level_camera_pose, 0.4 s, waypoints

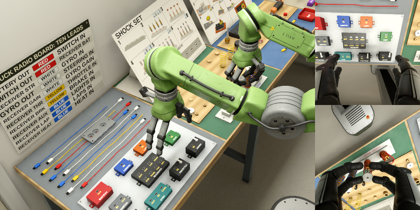R 235 806 940, -1 100 2, -93 0 -37, 10, tips 19 -15 129, 18 11 128, -18 18 131, -18 -18 131. L -28 758 680, 0 100 0, 61 0 79, 126, tips 18 74 147, 18 -74 147, -18 -74 147, -18 74 147. Base. Camera 910, -6 69 72, 100 8 0
R559702485499600502407500463010t500500500i500500500m500500500r500500500 L493690420500600500561500579126t500500500i500500500m500500500r500500500 B500500500

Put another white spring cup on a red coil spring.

R559706485499600502407500462010t500500501i500499500m500494497r500506498
